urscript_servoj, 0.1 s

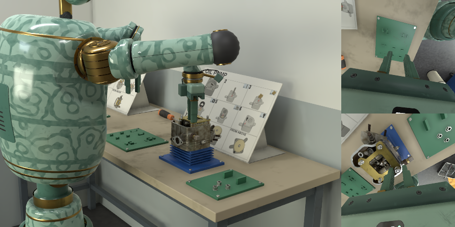R joints 110 45 -108 119 -115 93 -113, 420 -180 175, 1 0 -100, -37 -93 0, 21. L joints 93 41 -80 123 133 -122 33, 394 149 212, 0 1 -100, -100 0 0, 30. Torso joints 318. Base. Camera -551 -1404 606, 57 78 -26, 81 -58 1
servoj([1.9256, 0.7796, -1.8798, 2.0800, -2.0023, 1.6230, -1.9747]) # right
rq_move(206) # right
servoj([1.6211, 0.7163, -1.3927, 2.1417, 2.3155, -2.1285, 0.5810]) # left
rq_move(185) # left
set_torso([0.318])
set_base([0.000, 0.000, 0.0000])

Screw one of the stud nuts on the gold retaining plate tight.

servoj([1.9262, 0.7799, -1.8807, 2.0794, -2.0015, 1.6229, -1.9785]) # right
set_base([0.000, 0.000, -0.0005])
